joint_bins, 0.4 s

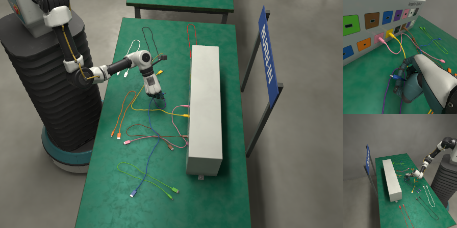R joints -12 26 94 -14 -88 127, 298 -501 38, 25 -12 -96, -44 -90 0, 1, tips 19 34 106, 22 54 109, 6 46 63, -10 43 55, -22 41 51. Torso joints 439. Base. Camera -349 -1300 1344, 39 42 -82, 77 -64 3

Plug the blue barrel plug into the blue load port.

129 127 128 127 128 127 0 129 128 128 128 129 129 128 128 128 128 128 128 128 128 128 128 134 134 128
